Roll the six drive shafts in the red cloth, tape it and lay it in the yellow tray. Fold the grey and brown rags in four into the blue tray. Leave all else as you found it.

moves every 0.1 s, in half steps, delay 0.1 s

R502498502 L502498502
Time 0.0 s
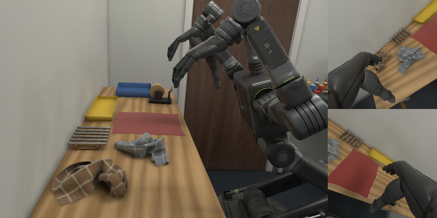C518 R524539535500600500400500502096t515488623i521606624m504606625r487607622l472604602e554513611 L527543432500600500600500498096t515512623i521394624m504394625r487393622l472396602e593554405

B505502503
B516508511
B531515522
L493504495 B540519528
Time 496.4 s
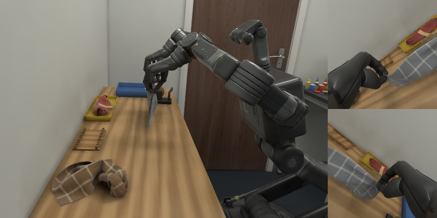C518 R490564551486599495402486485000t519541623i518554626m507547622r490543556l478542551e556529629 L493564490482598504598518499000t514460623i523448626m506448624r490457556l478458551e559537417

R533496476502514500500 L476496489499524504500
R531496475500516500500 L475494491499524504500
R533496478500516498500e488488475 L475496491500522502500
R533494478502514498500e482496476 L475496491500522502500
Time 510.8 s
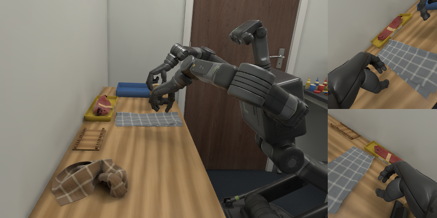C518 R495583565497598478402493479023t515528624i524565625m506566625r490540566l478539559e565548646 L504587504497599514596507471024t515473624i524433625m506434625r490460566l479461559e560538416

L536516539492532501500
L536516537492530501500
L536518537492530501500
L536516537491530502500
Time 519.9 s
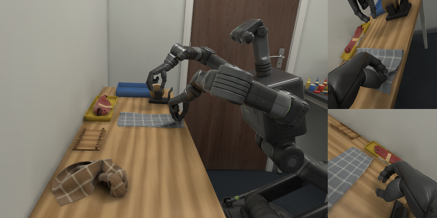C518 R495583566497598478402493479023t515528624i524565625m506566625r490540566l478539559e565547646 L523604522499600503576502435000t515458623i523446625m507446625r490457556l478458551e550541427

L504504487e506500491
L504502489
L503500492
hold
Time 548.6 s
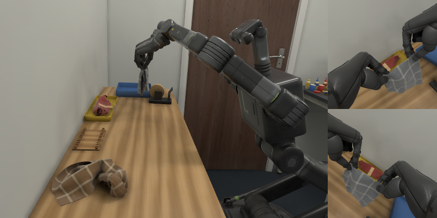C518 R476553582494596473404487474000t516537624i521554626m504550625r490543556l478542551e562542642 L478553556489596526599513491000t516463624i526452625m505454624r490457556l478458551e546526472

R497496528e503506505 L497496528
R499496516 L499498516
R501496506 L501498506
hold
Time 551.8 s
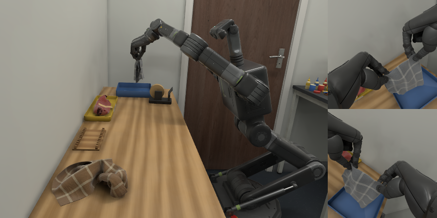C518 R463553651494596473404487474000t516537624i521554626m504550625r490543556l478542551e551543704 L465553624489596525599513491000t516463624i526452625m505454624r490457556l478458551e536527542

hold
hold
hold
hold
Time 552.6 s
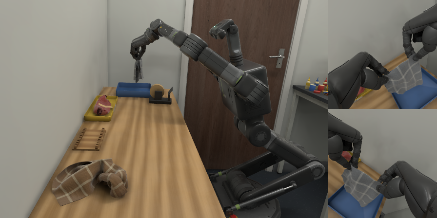C518 R463553651494596473404487474000t516537624i521554626m504550625r490543556l478542551e551544705 L465553625489596525599513491000t516463624i526451625m505454624r490457556l478458551e535527543

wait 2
R506498499 L506498499
R510500502 L510500500
R516500503 L516502503
R519502506 L520504504
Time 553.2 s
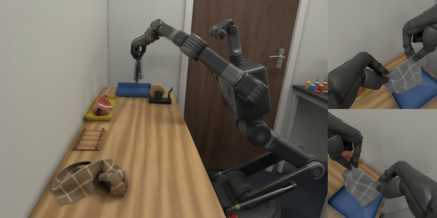C518 R463553651494596473404487474000t516537624i521554626m504550625r490543556l478542551e551544706 L466553625489596525599513491000t516463624i526451625m505454624r490457556l478458551e536527543

R525504507 L526504505
R529506509 L529506507
R531506510 L531506510
R531508510 L531508510
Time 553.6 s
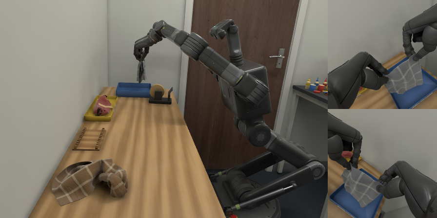C518 R468554653494596473404486474000t516537624i521554626m504550625r490543556l478542551e555546709 L470555626489596525599514491000t516463624i526451625m505454624r490457556l478458551e536526541

R531508510 L531508508
R529508509 L529506507
R527506509500502500500 L527504507
R523504506 L523504506
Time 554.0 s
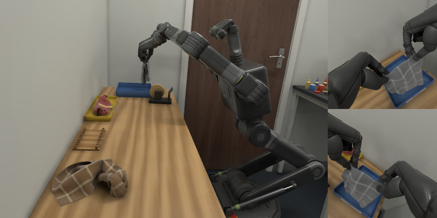C518 R474557656494596473404486474000t516537624i521554626m504550625r490543556l478542551e559549712 L476557629489596525599514491000t516463624i526451625m505454624r490457556l478458551e537525541

R517502505 L518504503
R510500502 L512502500e504496503
hold
hold
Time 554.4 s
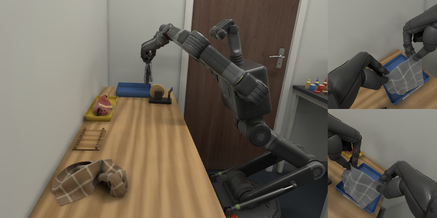C518 R477558657493596473404486475000t516537624i521554626m504550625r490543556l478542551e562551714 L479558630489596525599514491000t516463624i526451625m505454624r490457556l478458551e537524541

hold
hold
hold
hold
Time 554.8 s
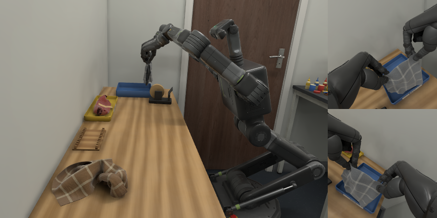C518 R477558657494596473404486475000t516537624i521554626m504550625r490543556l478542551e562551714 L479558630489596525599513491000t516463624i526451625m505454624r490457556l478458551e537524541

hold
R504500499 L504500499
R506504499 L506504499
R508510499 L509510498
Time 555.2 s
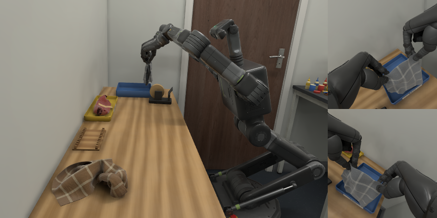C518 R477558657494596473404486474000t516537624i521554626m504550625r490543556l478542551e562551714 L479558630489596525599513491000t516463624i526451625m505454624r490457556l478458551e537524541

R511514498 L511514498e491514496
R513516498 L511516498e487520496
R513518498 L513518498e486520497
R510518500 L511516498e492512497
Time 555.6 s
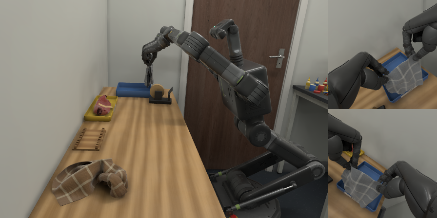C518 R479561657493596473404486474000t516537624i521554626m504550625r490543556l478542551e564553715 L481562630489596525599513491000t516463624i526451625m505454624r490457556l478458551e536526540

R508518499 L509518498
R500518500 L498518498
R492518497 L492518497
R486518497 L487518496
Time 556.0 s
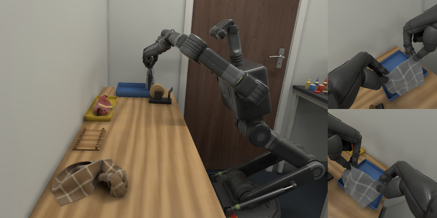C518 R480566657493596473404486475000t516537624i521554626m504550625r490543556l478542551e565556716 L482566630489596525599514491000t516463624i526451625m505454624r490457556l478458551e535528539

R482516497 L485516495
R480514496 L482516497
R482516497 L482516497
R482516497 L480516496e485530505
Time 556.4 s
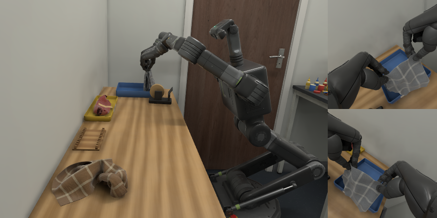C518 R476570657494596473404487474000t516537624i521554626m504550625r490543556l478542551e564556716 L478570630489596525599513491000t516463624i526451625m505454624r490457556l478458551e533531539

R482516497 L482516497e484536501
R480516496e491496494 L483516495e485528505
R480516496 L483516495e493516505
R482512497 L482514497
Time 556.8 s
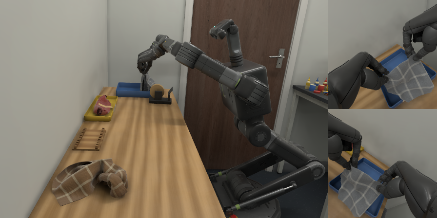C518 R472574657494596473404487474000t516537624i521554626m504550625r490543556l478542551e561556715 L474574630489596525599513491000t516463624i526451625m505454624r490457556l478458551e530536539

R484516497 L482516497
R482516499500500502500 L480516496
R480516498 L480516496500500502500e491528502
R480516496 L482516497e489534504
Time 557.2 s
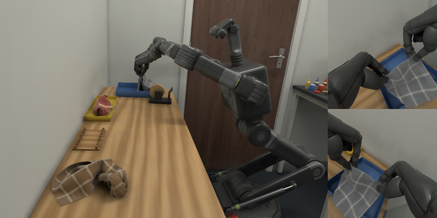C518 R467578656493596473404486474000t516537624i521554626m504550625r490543556l478542551e559555714 L470578629489596525599513491000t516463624i526451625m505454624r490457556l478458551e529539540

R482516497 L483518495e489534504
R482514497 L483514495502500502500e493522505
R482516497 L482516497
R480516496500500502500 L480516496
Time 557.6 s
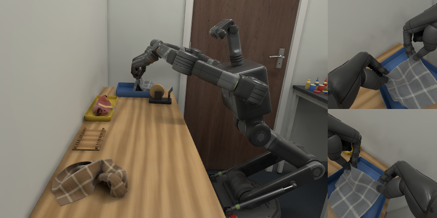C518 R463582656493596473404486474000t516537624i521554626m504550625r490543556l478542551e557556712 L465582629488596525599514491000t516463624i526451625m505454624r490457556l478458551e527545541

R480518498 L480518496
R482516497 L480516496
R482514497 L483514495
R482514497 L485514495
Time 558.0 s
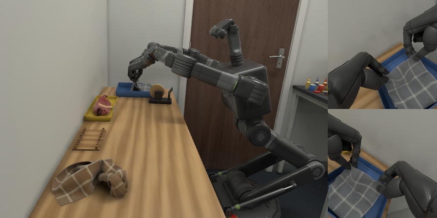C518 R458586656493596473404485474000t516537624i521554626m504550625r490543556l478542551e554556711 L461586629488596525599514491000t516463624i526451625m505454624r490457556l478458551e526548542

R482514497500502502500 L484514497
R484512497 L484514497500500502500
R484512497 L484514497
R484512497 L485512495
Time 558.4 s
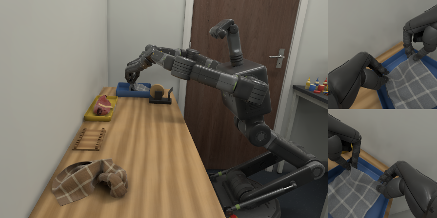C518 R454589655492596473404485475000t516537624i521554626m504550625r490543556l478542551e551557709 L457589628488596525599515491000t516463624i526451625m505454624r490457556l478458551e526551543

R486512497 L485512495
R486512497500500502500 L485512495
R484512497 L486512497502500502500
R484512497 L486512497
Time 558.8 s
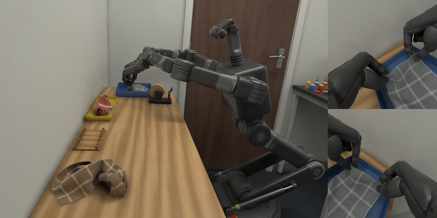C518 R451592655492596472404484475000t516537624i521554626m504550625r490543556l478542551e549557708 L453592628487596525598515491000t516463624i526451625m505454624r490457556l478458551e525553545

R486512497 L487514496
R486514497 L485514495
R484512497 L486512497e499526514
R484512497500500502500e486500489 L486512497500500502500e499526514
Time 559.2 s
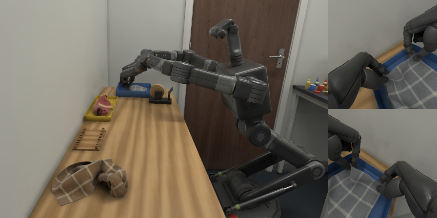C518 R447596655491596472404484475000t516537624i521554626m504550625r490543556l478542551e546558706 L449596627487596526598516491000t516463624i526451625m505454624r490457556l478458551e525556546

R488512498 L489514496
R490508498499502504500 L491510496502498502500
R492508497 L492510497502498502500
R492510497 L492508497
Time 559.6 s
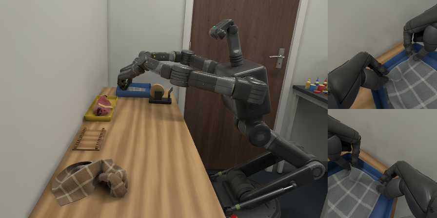C518 R444599654490595472405483475000t516537624i521554626m504550625r490543556l478542551e544558705 L446599627486596526598517492000t516463624i526451625m505454624r490457556l478458551e525560548

R492510499500500502500 L492508497499500504500
R494508499499500504500 L494508497501500504500
R496506497 L498508498501500504500
R498504498 L498504498
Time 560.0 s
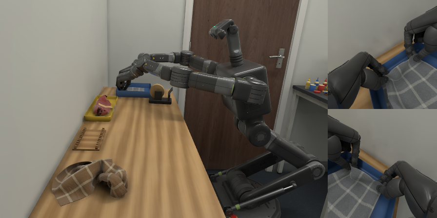C518 R442601654488595471405481476000t516537624i521554626m504550625r490543556l478542551e543560704 L444601627484595526598519492000t516463624i526451625m505454624r490457556l478458551e525562549

R498502498500502502500 L498504498
hold
Rt502526489i499484493m501489493
Rt502528488i499483493m501488493
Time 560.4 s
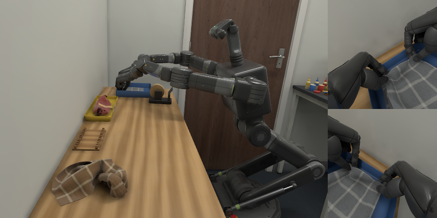C518 R441602654487595471405480477000t516537624i521554626m504550625r490543556l478542551e543560704 L443602627483595526598520492000t516464624i526451625m505454624r490457556l478458551e525563549

Rt501521492i499486495m501491495r500501499
Rt499514495i498490496m501494496
hold
Rt498515495m500493496
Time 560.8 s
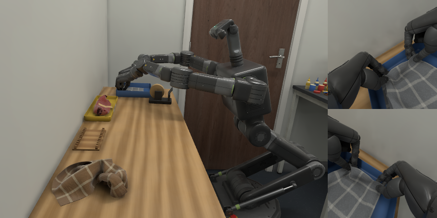C518 R441602654487595471405480477001t518536625i525553626m506551626r490543556l478542551e543560704 L443602627483595526598520492000t516464624i526452625m505454624r490457556l478458551e525563549

Ri497491497
Rt498511497i497495498m500497498r500499502l500499501 L505498497t501478491i495508496m500505496r500500501l501501501
R504498499t497502499i498503499m500505499r500499504l501498505 L507498497t500493497i498495500m501493499r500503503l501502503
R506498499t497494499i500510499m500513500r500496507 L509498498t499505500i499487500m501484501r500503507l501503506
R508496499t497492500i500513500m500512500r500498505l501498507 Lt498509501i498487500m501483502r500502508l500502507
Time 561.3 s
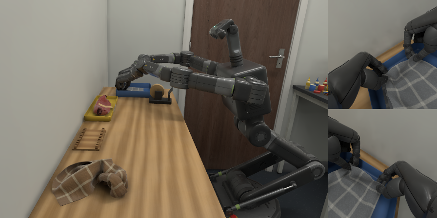C518 R441603654487595471405480477003t517537624i523555626m506554625r490542558l478540554e543560704 L444603627483595526598520492000t517461623i525447626m506449623r490459558l479460553e525563548

Ri500509500m500511500 L507496497t498512501i499488499m501485502
R507496497i500503500m500504500r500500502 Lt499506501i499494500m500491501r500499503
Rt500499500m500501500r500500502 Li500499500m500494501
Ri500499500m500499500r500500502 Lt500499500
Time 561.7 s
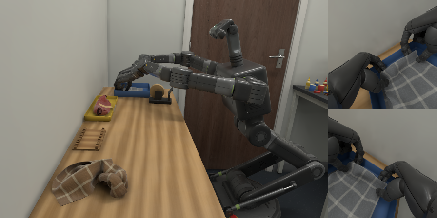C518 R442602654487595471405480477021t515529624i524565625m506566625r490540563l479539559e544560705 L444603627483595526598520492023t515472624i524434625m507433625r490460565l479461559e524562548

Rr500500502 Lm500499500
Rm500499500r500500502 L504498499m500501500
Lm500503500
Lt500497500i500501500m500501500
Lt501493498i499504499m500503498r500500499l500499499
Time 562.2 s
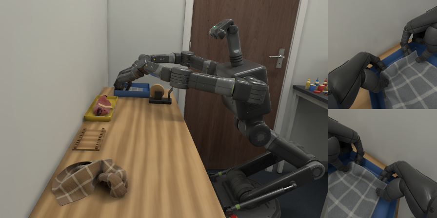C518 R442602654487595471405480477020t515529624i524564625m506565625r490540566l479539559e544560705 L445603627483595526598520492022t515471624i524436625m506432626r491460566l479461559e524562548

Lt501490497i499506498m500504498r500500497l501500497
Lt501494498i499504499l501499497
Lt500498500i500501500m500501500r500500497
Lt500501501r499500497l500500498
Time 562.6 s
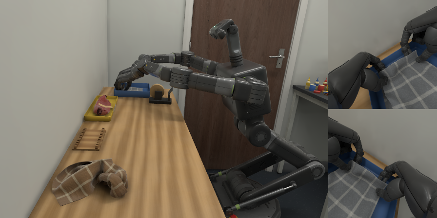C518 R442602654487595471405480477020t515529624i524564625m506564625r490540566l479539559e544560705 L445603627483595526598520492009t516462622i523441624m506437624r491460563l479460557e524562548

Lt500502501l500500498
L502496498t500502501m500499501r500499498
R502494498 L502494498t500503501i500499501r500499499l500499499
R504490499 L504490499r500499501l500500501
R504484499 L504484499r500500502
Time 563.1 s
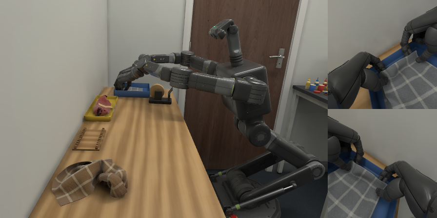C518 R442602654487595471405480477020t515529624i524564625m506564625r490540566l479539559e544560705 L444602627483595526598520492013t515465624i523439625m506435625r490459560l479460554e524562548

R502478498 L505478497r500500503l500501502
R502472498 L503474496l501500502
R503470496 L503470496r500500502
R505470497 L505470497
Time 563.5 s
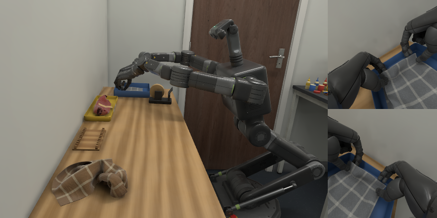C518 R442598654487595471405480477020t515529624i524564625m506564625r490540566l479539559e544559705 L445598627483595526598520492014t515466624i523439626m506435625r490459563l479460557e525561548

R506470499 L509470498500498500500t500505501i500497500r500501503l500500502
R514468501502500498500 L515468495498498500500r500500502
R522466500505502497500 L524466490496498497500r500500502
R533464500507504497500 L533464486495496495500r500500501l500501501
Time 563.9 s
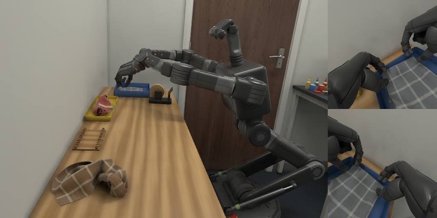C518 R444592654488595472405481477020t515529624i524564625m506564625r490540566l479539559e545557705 L446592627483595525598520493019t515470625i523436625m506435625r490459565l479460559e525558547

R537464499507504495500 L540464483495496495500e503468486
R540464501507504495500 L540462481495496495500e503468486
R540464501507504495500 L542464481493496493500e506468489
R541464499507504493500 L542464483493496493500
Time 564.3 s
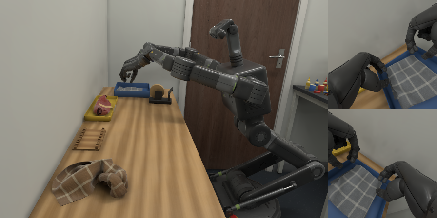C518 R451585655489597477403485479020t515529624i524564625m506564625r490540566l479539559e548554707 L454585623486597521599515496020t515471625i523436626m506435625r490460566l479461560e525551543

R541462499507504493500 L542464483493496493500
R538464501507504495500 L540466483495496493500
R534466502507504495500 L538468483495496495500
R527474499 L529474487494496497500
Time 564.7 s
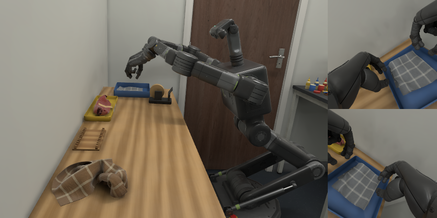C518 R459578656492598482402489481020t515529624i524564625m506564625r490540566l479539559e552551709 L462578620490598517599510498020t515471625i523436626m506435625r490460566l479461560e527545540

R519482497505502497500 L520482491496498497500
R513490498 L513490496
hold
L503496496
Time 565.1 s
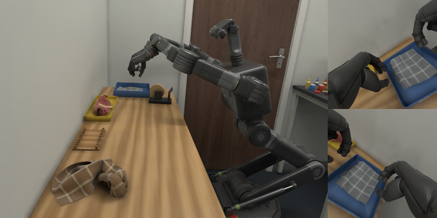C518 R463576656494599485402492482020t515529624i524564625m506564625r490540566l479539559e553550709 L466576619491599514600509499020t515471625i523436626m506435625r490460566l479461560e528542539

hold
hold
B500503500
B500509500
B500517499
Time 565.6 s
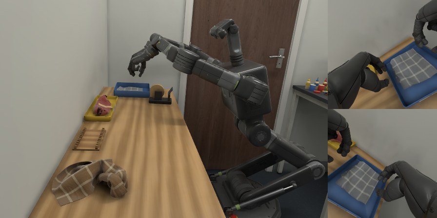C518 R463576656494599485402492482020t515529624i524564625m506564625r490540566l479539559e553550709 L466576618491599514600509499020t515471625i523436626m506435625r490460566l479461560e528542538

B500524499
B501531499
B501538500
B501545499
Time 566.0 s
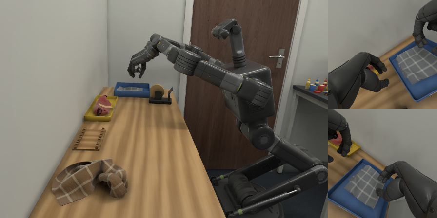C518 R464575645494599485402492483020t515529624i524564625m506564625r490540566l479539559e554550699 L467575607491599514600509499020t515471625i523436626m506435625r490460566l479461560e528542529

B501551499
L502496498500500500500 B501556499
L503496496 B500560499
B501564498
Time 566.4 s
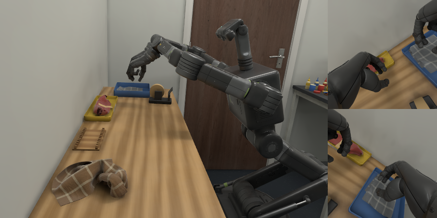C518 R466575623494599485402492483020t515529624i524564625m506564625r490540566l479539559e556550678 L468575585491599514600509499020t515471625i523436626m506435625r490460566l479461560e530542508

B501567498
B501569498
B501572499
B501572499
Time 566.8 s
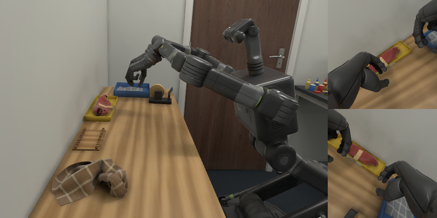C518 R468576594494599485402492484020t515529624i524564625m506564625r490540566l479539559e559550650 L471575557492599514600509498020t515471625i523436626m506435625r490460566l479461560e532542480

L502498498 B501572498
B501573498
B501570498
B501569499
